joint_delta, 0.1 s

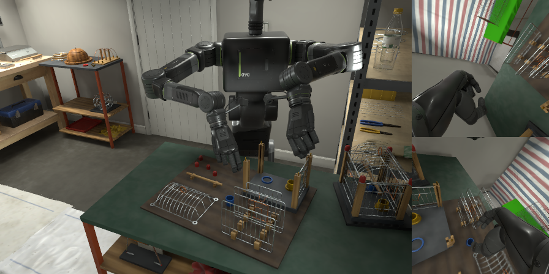R joints 79 35 -84 91 -112 60 -132, 536 -80 183, -15 16 -98, 96 27 -10, 41, tips 15 19 125, 24 75 126, 7 74 125, -10 40 66, -22 39 60. L joints 100 16 -99 63 65 -68 15, 661 131 298, 15 48 -86, -89 45 10, 5, tips 17 -33 106, 18 -61 108, 7 -44 74, -10 -41 66, -22 -39 60. Torso joints 388. Base. Camera 1421 -65 757, -88 -11 -47, -10 99 -4

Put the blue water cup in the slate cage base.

R452503484457495442441501t500500500i500500500r500500500l500500500 L500500500500500500499501t500500500m500500499r500500499l500500500 B500500500
